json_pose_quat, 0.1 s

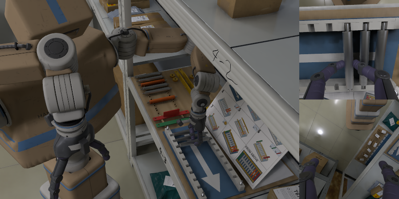R 368 -179 453, 0 0 -100, 0 100 0, 126, tips 0 -74 146, 0 74 147. L 300 406 53, 0 0 -100, -88 48 0, 13, tips 0 14 145, 0 -15 146. Base. Camera 783 -410 1046, -52 57 -64, 74 67 0
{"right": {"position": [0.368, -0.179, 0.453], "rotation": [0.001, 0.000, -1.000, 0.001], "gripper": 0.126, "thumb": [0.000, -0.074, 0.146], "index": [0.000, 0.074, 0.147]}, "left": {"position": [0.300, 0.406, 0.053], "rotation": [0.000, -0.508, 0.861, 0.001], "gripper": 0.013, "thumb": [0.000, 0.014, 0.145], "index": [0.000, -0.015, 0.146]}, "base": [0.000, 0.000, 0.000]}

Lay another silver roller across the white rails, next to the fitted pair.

{"left": {"position": [0.300, 0.407, 0.048], "gripper": 0.000, "thumb": [0.000, -0.003, 0.137], "index": [0.000, 0.011, 0.133]}}
